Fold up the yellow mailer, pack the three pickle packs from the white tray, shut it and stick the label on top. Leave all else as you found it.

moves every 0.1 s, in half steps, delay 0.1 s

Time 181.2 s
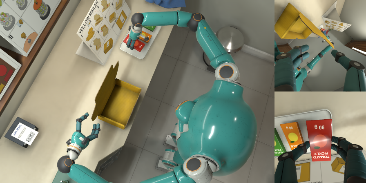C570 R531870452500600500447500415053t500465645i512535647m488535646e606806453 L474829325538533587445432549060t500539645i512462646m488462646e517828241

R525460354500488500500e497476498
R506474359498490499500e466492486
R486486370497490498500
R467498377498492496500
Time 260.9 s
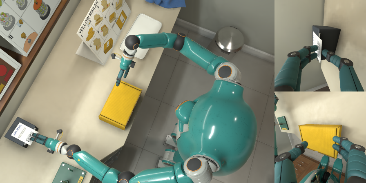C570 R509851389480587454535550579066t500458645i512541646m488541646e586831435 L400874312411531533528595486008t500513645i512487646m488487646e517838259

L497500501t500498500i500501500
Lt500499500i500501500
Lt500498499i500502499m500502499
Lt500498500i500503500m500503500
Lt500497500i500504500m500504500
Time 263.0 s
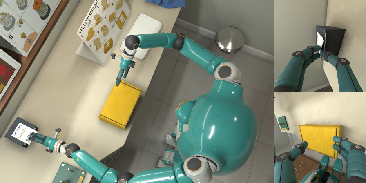C570 R509851389480587454535550579066t500458645i512541646m488541646e586831435 L401867312411531532528595486000t500508646i512493646m488494647e516835254

L520456491
L528452489e502474447
L526462488e504478455
Le502488478
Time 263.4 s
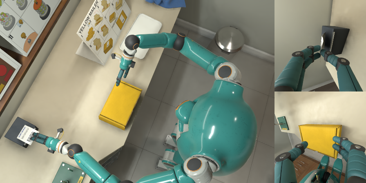C570 R509851389480587454535550579066t500458645i512541646m488541646e586832436 L406857310411531532528595486000t500508646i512493646m488494647e517830244

L503496499
hold
hold
L500498500
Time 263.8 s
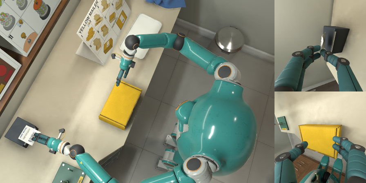C570 R509851389480587454535550579066t500458645i512541646m488541646e586832436 L407856309411531533528595486000t500508646i512493646m488494647e517829243

B499500500
B490500500
B476501500
B464501500
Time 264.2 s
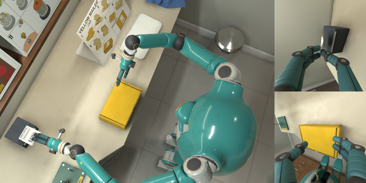C570 R510851388480587454535550579066t500458645i512541646m488541646e590832434 L408857309411531533528595486000t500508646i512493646m488494647e521829241

B461501500
B470501500
B486501500
hold
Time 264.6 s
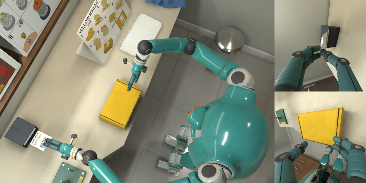C570 R526850381479587454535550579066t500458645i512541646m488541646e602832428 L424855302410530533527595487000t500508646i512493646m488494647e533829236

hold
hold
hold
hold
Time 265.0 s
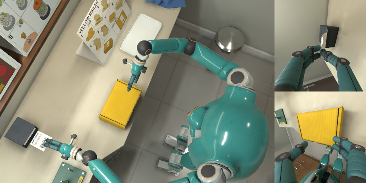C570 R524851382480587454535550579066t500458645i512541646m488541646e601832429 L422856302411531533528595486000t500508646i512493646m488494647e532829236

hold
hold
Lt500496498i500501500m500502499
hold
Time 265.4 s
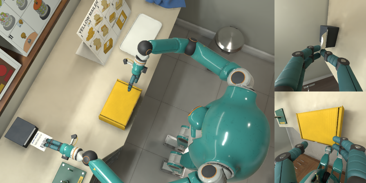C570 R524851382480587454535550579066t500458645i512541646m488541646e601832429 L422856302411531533528595486000t500508646i512493646m488494647e532829236

R500500500 L507500504
R493500503 L536498529
R489500507 L570496554498498499500
R489500507 L587496565
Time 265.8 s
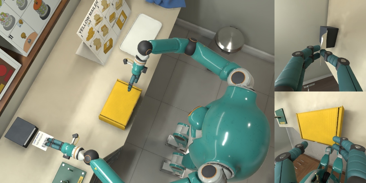C570 R523851382480587454535550579066t500458645i512541646m488541646e600831428 L427856306411531532528595486000t500508645i512493647m488494646e533832235

R489500507 L589494566e508520502
R487502506 L586496562501498498500e504518509
R488500504 L586498562e503522518
R491502504 L585500561499498497500i500503499m500501500e503526525
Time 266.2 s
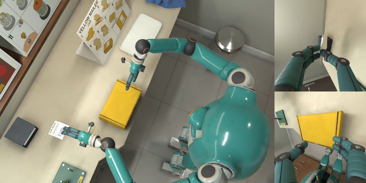C570 R521851384480587454535550579066t500458645i512541646m488541646e599830427 L446855320410532531529595487000t500508645i512493647m488494646e535837237

R491498504 L584496558e503522530
R492502505 L583498555498498499500e503522534
R493502503 L582500554e502524539
R493502503 L582498554e502524543
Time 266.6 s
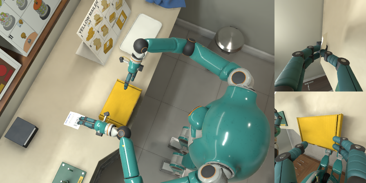C570 R519851385480587454535550579066t500458645i512541646m488541646e598830427 L465855333410533530530594486000t500508645i512493647m488493647e535842244

R495500501 L580498553500498500500e503524549
R496500500 L579498550e506522553
L580500549499498497500e506522555
R497502501 L583502548e509522559
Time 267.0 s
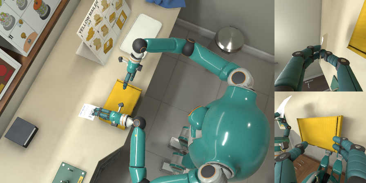C570 R518851385480587454535550579066t500458645i512541646m488541646e597829426 L482854344410533529530594486000t500508645i512493647m488493647e536847255

L587504550e514522562
R498500499 L590500552e517522569
R499502497 L594502553e522522572
L590508548e526522569
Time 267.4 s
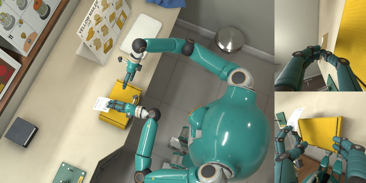C570 R518852385480587454535550579066t500458645i512541646m488541646e597830426 L502855355410534528531594486000t500508645i512493647m488493647e540852269

R499502497 L580506542e525516562
R499504495 L562510528
R499504495 L545512518
R496504491 L526524507499500497500
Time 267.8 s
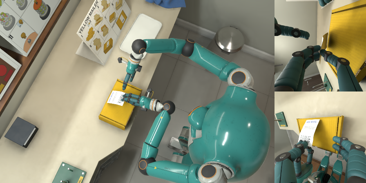C570 R517852384480587454535550579066t500458645i512541646m488541646e597830426 L518857363410534528531594486000t500508645i512493647m488493647e545855279

R493506484 L514534499497500493500
R489506475 L508534495495500490500
R485506467 L508528495492500483500
R482510461 L508522495488500477500
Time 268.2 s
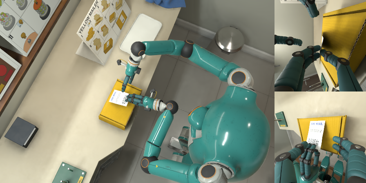C570 R516853380480587454535550579066t500458645i512541646m488541646e594830423 L521863363412540527537592484000t500508645i512493647m488493647e547858279

R480512455 L505516499489500472500e500494512
R480512453 L502510501487500471500
R477514449 L497506501487500471500
R477518449 L495506501487500471500
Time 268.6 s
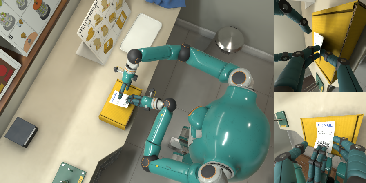C570 R511856370480587454535550579066t500458645i512541646m488541646e589831416 L522867362423559522554580476000t500508645i512493647m488493647e547857282

R479520450 L493504503487500471500
R485522463 L495502501488500477500
R490526478 L497502501493500484500
R496530488 L497500501498500492500
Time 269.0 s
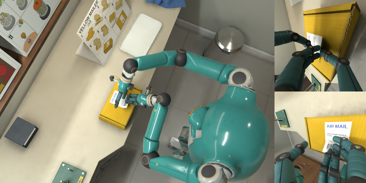C570 R507861361480587454535550579066t500458645i512541646m488541646e586833411 L521868362435574517568566470000t500507645i512493647m488493647e547855285

R499528495
R498524499
R500518500
R500512500
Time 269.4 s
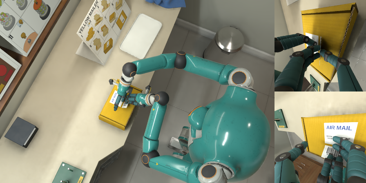C570 R507866360480587454535550579065t500458645i512540646m488541646e587835410 L521868363437576516570565469000t500507645i512493647m488493647e547855286

Ri500503501
Rm500503501
hold
Ri500505501m500504501
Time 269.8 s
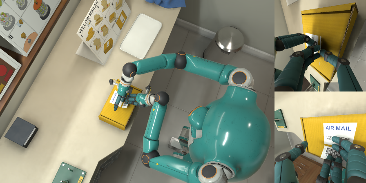C570 R507866360480587455535549580064t500458645i512539646m488539646e587835410 L521868362437576516570565469000t500507645i512493647m488493647e547855286

Ri500506501
Rm500505501
Ri500507501 L496500502
Rm500505501
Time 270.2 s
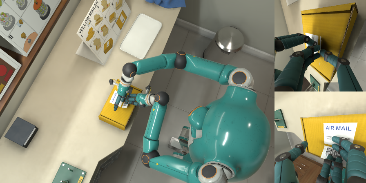C570 R507866360480587455535549580065t500458645i512539646m488540646e587835410 L521868362437576516570565469000t500507645i512493647m488493647e547855286

Ri500507501m500505501
Ri500508501m500505501
Rm500506501
R500512500i500508501 L497500501t500498499i500501499
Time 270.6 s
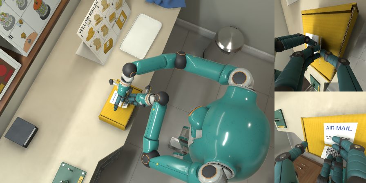C570 R507866360480587455535549580065t500458645i512540646m488541647e587835410 L521868363437576516570565469000t500507645i512493647m488493647e547855286

R500516500i500508501 L498498499498502499500t500499500i500501500m500501500
L498494499t500502500i500498500m500498500
R500518500i500509501 L499490497t500503500i500497500m500497500
Rm500507500 L504486498t500500499i500499500m500498500
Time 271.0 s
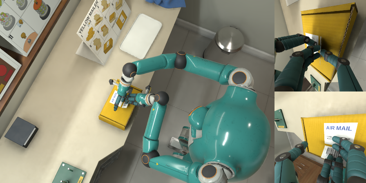C570 R507866360480587455535549580065t500458645i512540647m488540647e587835410 L521867363438576517570564468002t500511646i512492647m488492647e547855286

L509478494t500500499i500498500m500498500
Ri500511500 L514470492t500505498i500492500m500492500
L519466495t500505498e480474502
Ri500513501m500508501 L520466498502502501500t500501497e457444497
